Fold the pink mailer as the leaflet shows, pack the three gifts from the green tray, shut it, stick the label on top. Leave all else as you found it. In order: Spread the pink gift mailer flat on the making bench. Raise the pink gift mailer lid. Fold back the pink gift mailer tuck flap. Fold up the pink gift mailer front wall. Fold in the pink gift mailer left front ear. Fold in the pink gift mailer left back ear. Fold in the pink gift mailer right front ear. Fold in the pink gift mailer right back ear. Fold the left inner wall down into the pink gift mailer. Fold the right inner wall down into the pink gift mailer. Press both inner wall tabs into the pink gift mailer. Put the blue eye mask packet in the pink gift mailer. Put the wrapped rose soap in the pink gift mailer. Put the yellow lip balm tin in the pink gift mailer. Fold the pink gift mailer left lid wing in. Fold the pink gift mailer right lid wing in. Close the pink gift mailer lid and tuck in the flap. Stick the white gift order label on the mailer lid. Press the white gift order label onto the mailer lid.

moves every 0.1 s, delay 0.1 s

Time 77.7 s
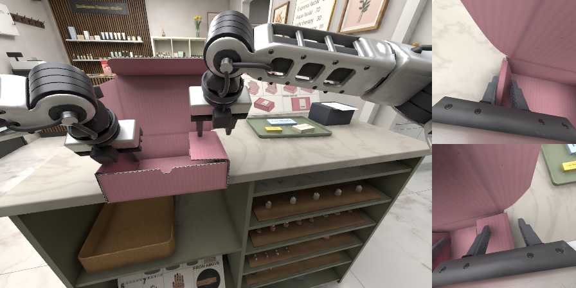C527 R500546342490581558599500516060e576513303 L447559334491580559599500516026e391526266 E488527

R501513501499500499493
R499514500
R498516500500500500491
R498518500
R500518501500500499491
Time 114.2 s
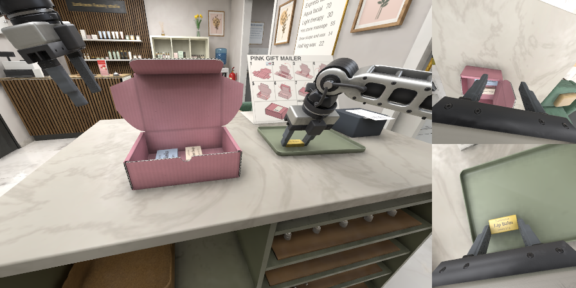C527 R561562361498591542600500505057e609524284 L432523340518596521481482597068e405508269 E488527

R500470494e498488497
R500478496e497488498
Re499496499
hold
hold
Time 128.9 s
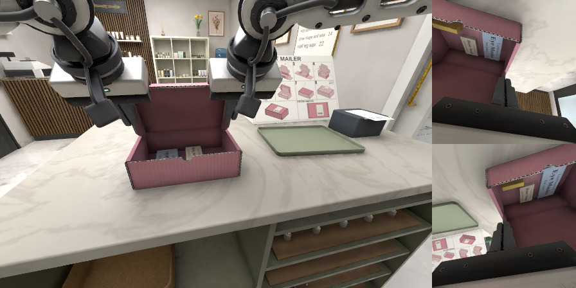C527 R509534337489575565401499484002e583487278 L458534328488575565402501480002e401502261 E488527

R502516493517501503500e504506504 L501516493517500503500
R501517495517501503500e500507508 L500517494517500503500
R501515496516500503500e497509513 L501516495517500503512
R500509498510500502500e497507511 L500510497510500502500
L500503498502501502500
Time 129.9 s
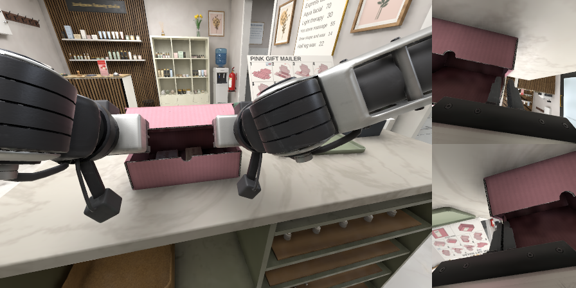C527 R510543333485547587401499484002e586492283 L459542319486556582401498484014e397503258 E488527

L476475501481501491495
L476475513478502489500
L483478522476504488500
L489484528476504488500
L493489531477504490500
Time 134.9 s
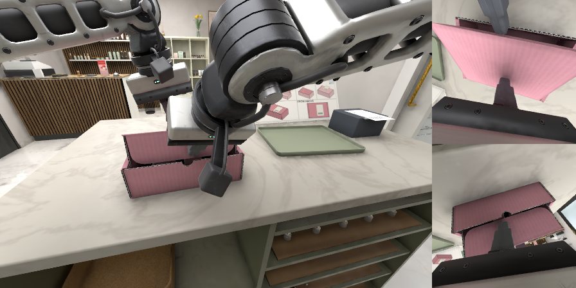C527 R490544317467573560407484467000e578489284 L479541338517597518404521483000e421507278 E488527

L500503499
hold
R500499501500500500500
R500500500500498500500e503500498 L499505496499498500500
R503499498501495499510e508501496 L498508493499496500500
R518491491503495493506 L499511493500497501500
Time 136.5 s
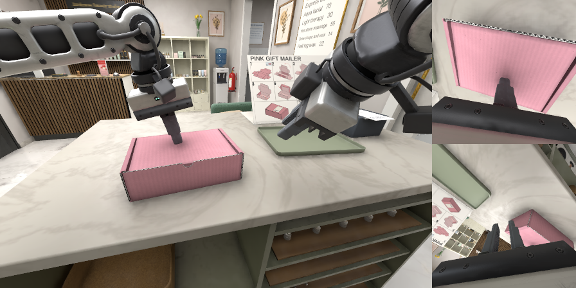C527 R537535322483574565457554428024e612510270 L479548335517597519404521479000e417509277 E488527

R549500520505493490503
R549501520505494491500
R549501520505494492503
R549501520504495493500
R548501521504496494500
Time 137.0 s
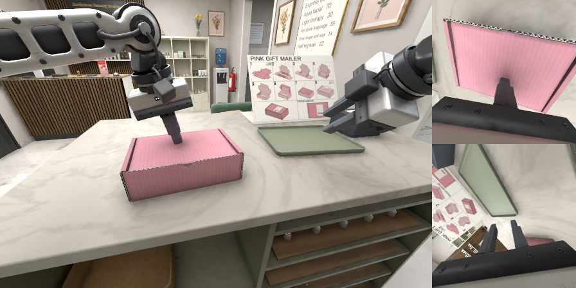C527 R564535333486570570477566429030e624530261 L479548335517597519404521479000e417509278 E488527

R548501521504496494500
R548502520504496494505
R548502520504496495500
R548502521504496495500
R548502521504497495500
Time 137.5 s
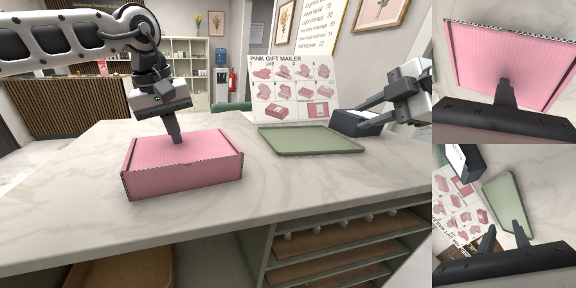C527 R591536344487566574489573432035e627542254 L479548335517597519404521479000e417509278 E488527

R548502521504497495504
R548502521504497495500
R548502520504497495503
R547502520504497495500
R547501521504497495500
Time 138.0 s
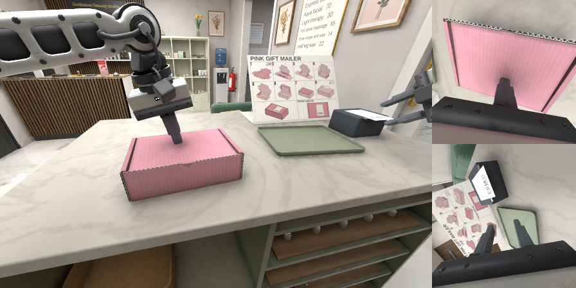C527 R618537355488562577500578437042e627543252 L479548335517597519404521479000e417509278 E488527

R547501521504497495500
R544501520504497496500
R527501512502498497500
R509500504501500498503
hold
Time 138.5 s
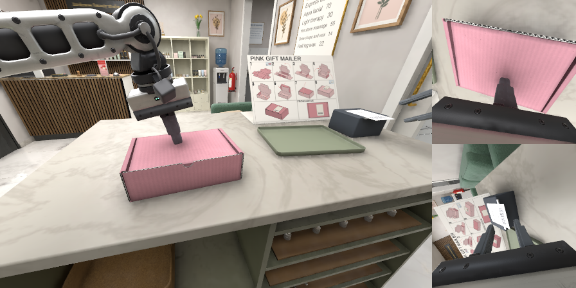C527 R638538363488559580509581442043e625538258 L479548335517597519404521479000e417509277 E488527

R499499501500500500500
hold
hold
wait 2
R497507509 L500501499500499500500
R494513517500499500500 L499497498500497500500
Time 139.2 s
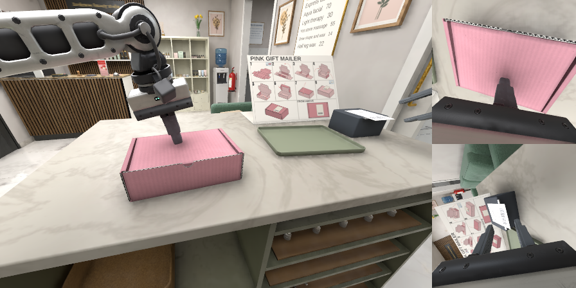C527 R638538363488559580509581442045e625538258 L479548335517597519404521479000e417509278 E488527

R493515519 L499494497499497500500
R494513518500499500500 L499491497499497501520
R496512516 L499489499498497506500
R498510513500500500479 L498489500495498511527
R500505507 L490489497494499512500
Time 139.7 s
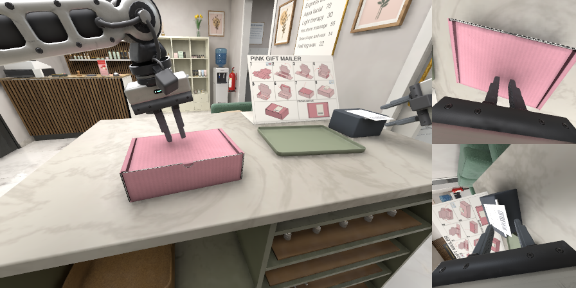C527 R635544373487559580510581442045e624535263 L478544334512598518405516473020e420507277 E488527

R499500503500500500467 L479489494495499511500
R499497500 L468492490497499507500
R499496503501500500495 L465496490
R499496502 L475499494
R500502500 L492500498
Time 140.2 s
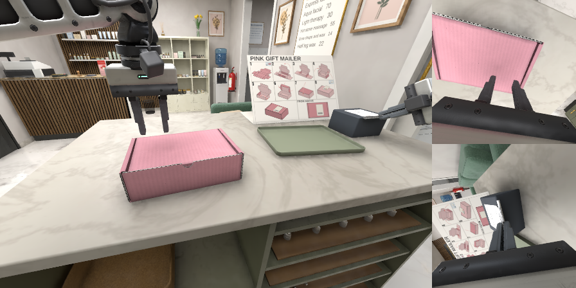C527 R635544375487558581509582443001e623535265 L466539330496599511404500471036e419503274 E488527

R500504499
R500503499
R500496500
R499488502
R498478507
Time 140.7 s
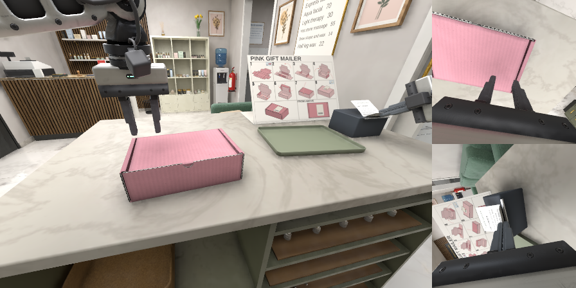C527 R635542375487558580509581443000e622534266 L464539330496599511404500471036e417503274 E488527

R498474510
R498471510
R499471509
R499471505
R500473500
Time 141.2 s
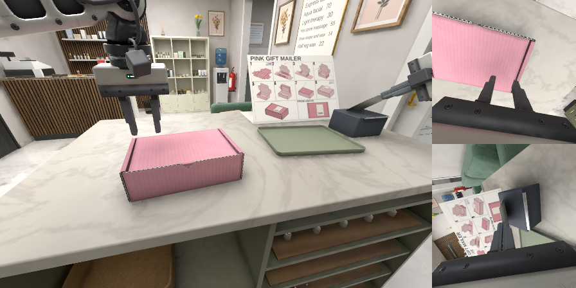C527 R634528380487559580510581442000e616525275 L464539330496599511404500471036e417503274 E488527

R500483498
R500494500
hold
hold
R483500494499500500500
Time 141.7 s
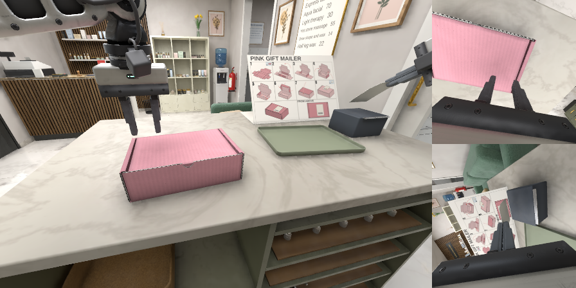C527 R634521380487559580510581442000e613521278 L464539330496599511404500471036e417503274 E488527

R465501488499499500500e518509477
R458501485
R456501484499498500500
R455501484
R455500484499498500500
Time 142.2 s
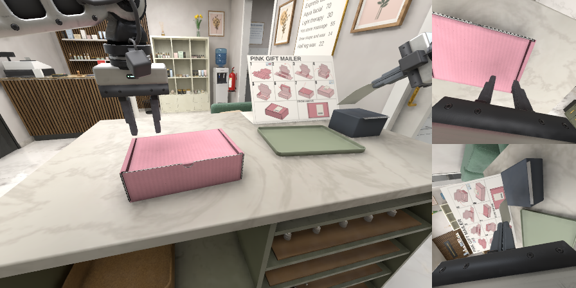C527 R617521374486560579511580441000e619525269 L464539330496599511404500471036e417503274 E488527

R455500484498498500500
R455500485
R455501485499499500500
R455501484499498500500e499495499
R455500484498498500500
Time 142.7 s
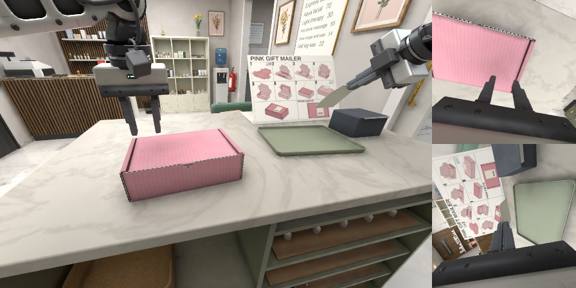C527 R592521366485561578512579440000e621527266 L464539330496599511404500471036e417503274 E488527

R455499485
R455500485499498500500
R455501485499498500500
R455501485499498500500
R455501485498498500500e489482509
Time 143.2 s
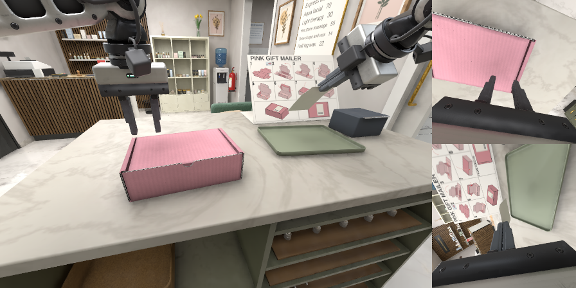C527 R567521357483563576514578439000e618522269 L464539330496599511404500471036e417503274 E488527

R455500484
R455500484499499500500
R456501485499498499500
R456500485
R455500484499499500500e478477511
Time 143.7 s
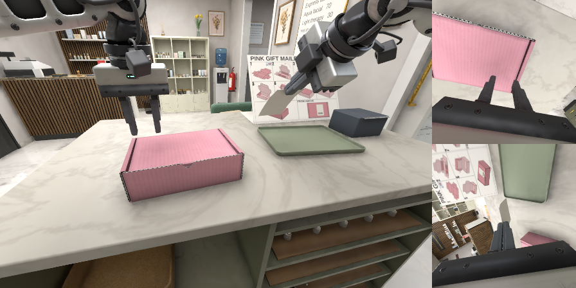C527 R542521349481565574516576437000e611512275 L464539330496599511404500471036e417503274 E488527

R455500484499498500500e475476510
R455500485499498500500e473478511
R455501485e470479511
R455501485499499500500e468480510
R455500485e466481509
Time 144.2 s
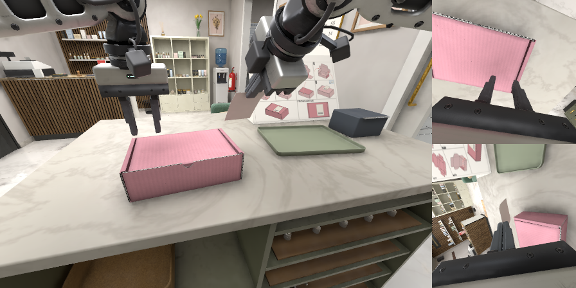C527 R517521341480566572518575436000e596500282 L464539330496599511404500471036e417503274 E488527

R456501485499499500500e464482508
R456503485e463484507
R458508487e464488507
R463514489e467492507
R477516492e480497505
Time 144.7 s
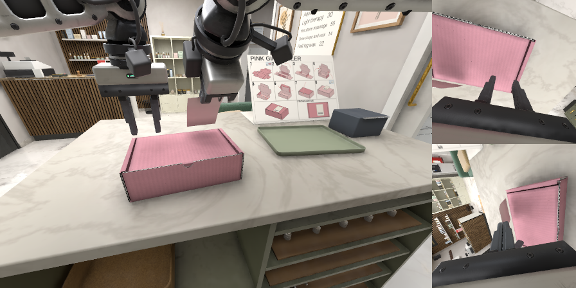C527 R493523333480567571519574436000e576490286 L464539330496599511404500471036e417503274 E488527

R492516496e494501503
R501515495
R504514491
R504515488
R504518489 L501500500
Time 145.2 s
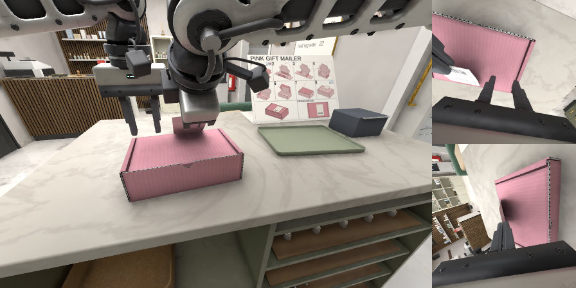C527 R487532329479567571519574436000e571490288 L464539330496599511404500471036e417503274 E488527

R503519491 L513500504
R502518492 L530500509
R502517494 L539501511
R501515496 L539503510
R501509498 L533511507
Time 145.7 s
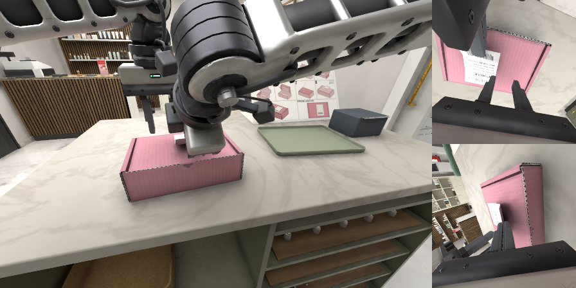C527 R489541324479567571519574436000e571491289 L474539333496599510404499471036e427503277 E488527

L526520504
L514521502
R500501500499500500510 L505516501
R500500501500500500509 L500508500
R499500502500500500514
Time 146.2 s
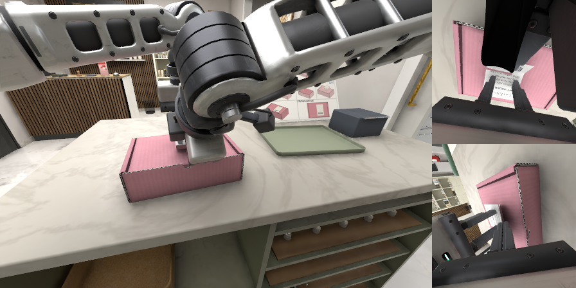C527 R489544324479567571519574436002e571492290 L486548335496599511404499471036e436507281 E488527

R499499502
R499499502 L500503500499500500500
R501500498
R503501491
R504500486
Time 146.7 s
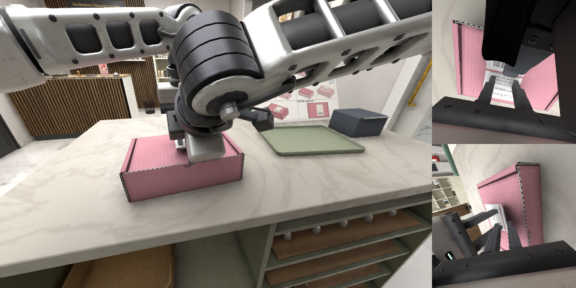C527 R489543324479567571519574436016e571492290 L486548335497599511404500471036e435507281 E488527

R505499484e503493492
R504499489
hold
hold
R498499506500500500491 L498496506
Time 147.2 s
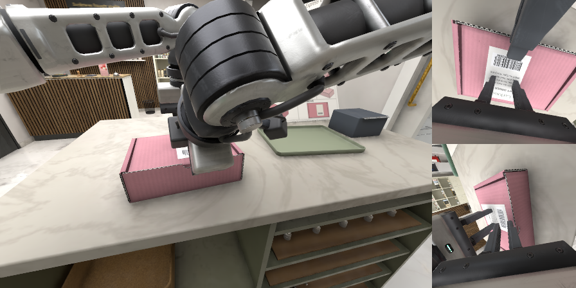C527 R491543318479567571519575436016e572490288 L486548335497599511404500471036e435507281 E488527

R497498511500500500484 L496490512
R496501513 L494492517
R495504513 L494498519
R497507509 L496504513
R499508503 L499506505
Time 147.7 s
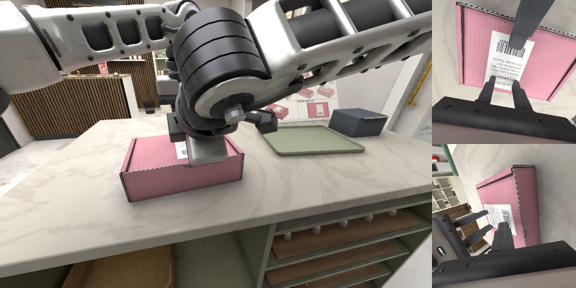C527 R489544323479567571519574436000e571492289 L484545342497599510404500471036e441508282 E488527

R500508499 L500507500
R500506499 L499506500
R501494498 L500496500
R502485495 L500488500
R501486496 L500488500
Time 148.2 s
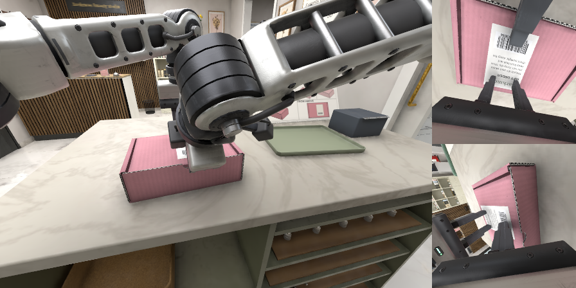C527 R489546323479567571519574436000e571492290 L483547343497599510404500471036e441509283 E488527

hold
hold
R500500500
R503497500500499500521 L499497498
R515485498 L491482491
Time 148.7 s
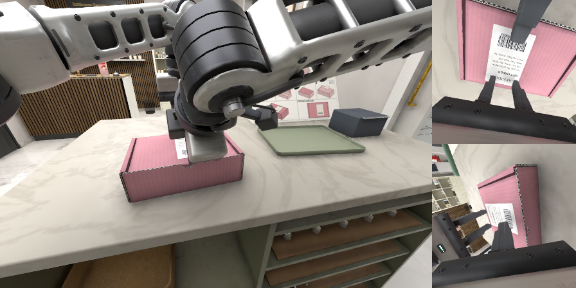C527 R489542322479567571519574436000e571491289 L483544343497599510404500471036e442508282 E488527

R528473497500500500521 L482467482501500500505
R538473501e541504482 L472468475502500501500
R544480508500500500514e544512483 L464478473503500501508
R546485511e544519485 L460486472504499501500
R543487511e538521486 L458489471504500501505
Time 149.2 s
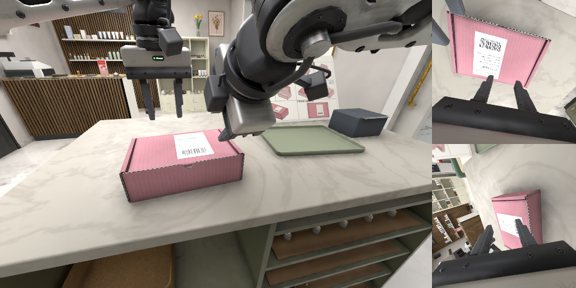C527 R505531323478567571519575436050e590494282 L472531333496599514404500471045e428500276 E488527

R526493507 L458490471503500502500
R509498503 L460492473503500502500e462497471
R501500500500501499500 L475496484
L492499495
R500500501 L500500500
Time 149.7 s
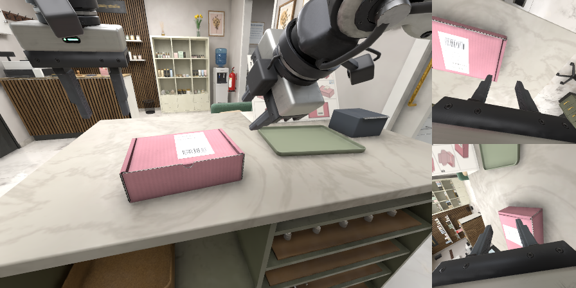C527 R518528326479567571519574436050e601500278 L452526320494598521404500471050e406498262 E488527

L500500500500500500500
L500500500
hold
hold
hold
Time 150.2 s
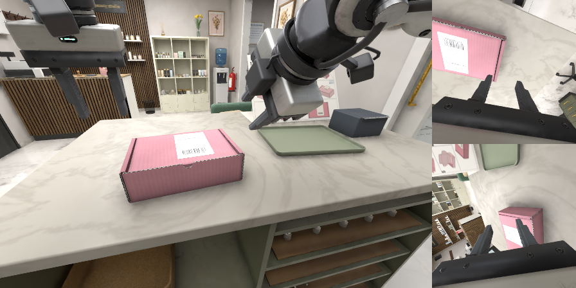C527 R517528326479567571519574436050e600500278 L451526320493598520404500471050e406498262 E488527

hold
hold
hold
hold
hold
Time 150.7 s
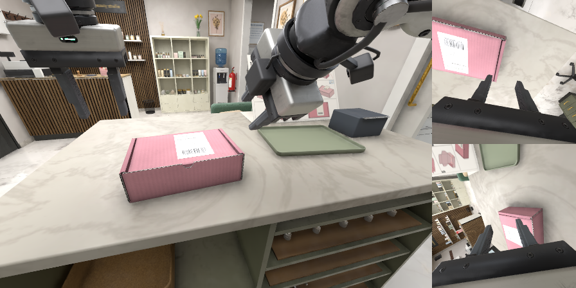C527 R517528326479567571519574436050e600500278 L451526320493598520404500471050e406498262 E488527

done
